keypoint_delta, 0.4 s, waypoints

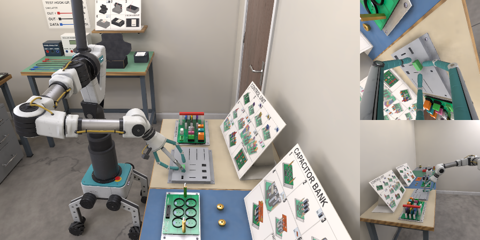R -14 769 907, 57 82 1, -39 26 88, 41, tips 0 -35 199, 12 7 195, -29 17 200. Base. Camera 799, -1 51 86, 100 2 0

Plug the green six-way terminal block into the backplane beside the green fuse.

R513487500487513504457519495t500505500i512507504m505497500 B500501500
